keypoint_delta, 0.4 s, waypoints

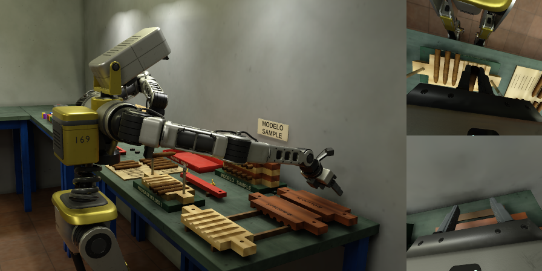R 477 463 1409, 64 65 40, 53 0 -85, 70. L -198 377 1496, -17 98 -9, -53 -2 85, 17. Base. Camera 1400, 1 19 98, 100 -3 0

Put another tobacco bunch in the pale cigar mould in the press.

R500500500 L505590481503500492499499500 B500500500
